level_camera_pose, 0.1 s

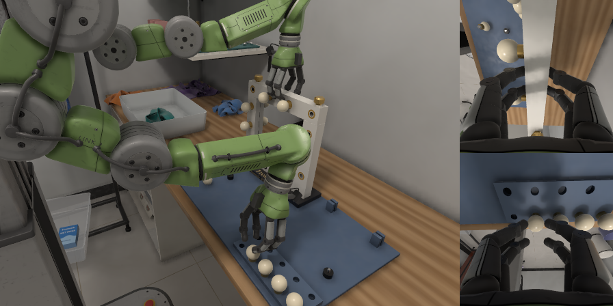R 74 526 495, -25 96 -15, 52 0 -86, 25, tips 18 -20 147, 18 21 147, -18 21 147, -18 -20 147. L 175 285 867, 1 100 1, 83 -2 55, 26, tips 18 21 145, 18 -21 145, -18 -21 145, -18 21 145. Base. Camera 1391, 1 50 87, 100 -2 0
R518632374475596485552500414025t500500500i500500500m500500500r500500500 L544571467501600501583498555026t500500500i500500500m500500500r500500500 B500500500

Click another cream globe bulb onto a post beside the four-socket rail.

R518635373475596485552500414026t500499500m500501500 L543575467500600501583500555012t500462477i500552462m500551463r500449463
